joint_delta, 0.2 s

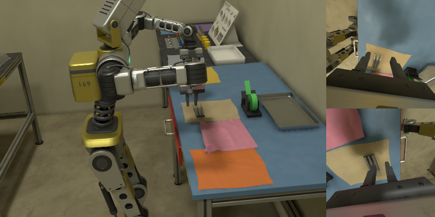R joints 94 8 -105 97 93 -61 -2, 377 86 958, 0 25 -97, -100 1 0, 26. L joints 119 69 -123 105 110 -74 -59, 413 308 1024, 0 -24 -97, 100 2 0, 56. Torso joints 464. Base. Camera 172 -1479 1713, 4 90 -44, 100 -7 -6

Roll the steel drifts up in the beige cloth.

R490495491501488505509500 L467489491556463551558487 B500500500
